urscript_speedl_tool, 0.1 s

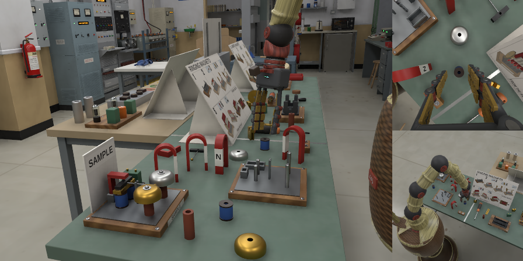R 203 321 1019, -14 98 -11, -60 0 80, 52. Base. Camera 400, -1 31 95, 100 5 0

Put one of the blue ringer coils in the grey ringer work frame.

speedl(in_tool([-0.022, 0.008, 0.064, -0.02, -0.03, 0.00]), a=5)
rq_move(155)
set_base([0.000, 0.000, 0.00])
